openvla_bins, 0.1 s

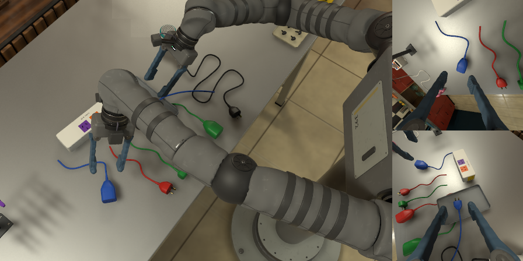R -116 -138 1156, -51 64 57, -59 -75 31, 54. L -235 91 1028, -25 75 61, 91 -3 41, 54. Camera 1112, 5 -42 -90

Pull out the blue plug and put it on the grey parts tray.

128 128 127 128 128 128 112 128 128 128 128 128 128 111
